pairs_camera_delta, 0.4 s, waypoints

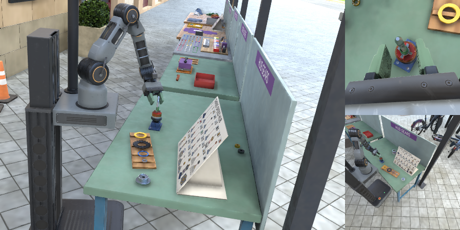R -82 -72 1830, 31 86 -40, -87 9 -48, 44. Base. Camera 1617, 11 -92 -37

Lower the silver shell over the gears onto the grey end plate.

position x=+15 y=-36 z=+23 rotation rx=-0.1 ry=+1.2 rz=+0.4 grip=+50
